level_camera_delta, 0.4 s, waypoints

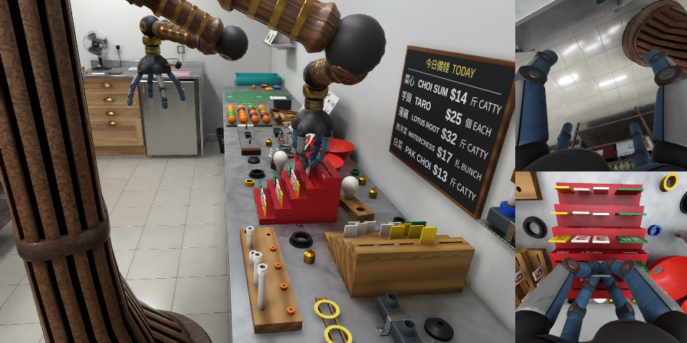R 177 435 1104, -1 100 1, 62 0 78, 6, tips 0 -13 178, 11 -1 178, -1 12 178, -13 0 178. L -413 325 1502, 0 100 0, 50 0 -87, 195, tips 0 110 179, 110 0 179, 0 -110 179, -110 0 179. Base. Camera 602, 1 39 92, 100 -2 0

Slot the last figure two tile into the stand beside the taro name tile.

R499506500500500500494t500511493i484508490m507486492r516494490 L500500500 B500500500
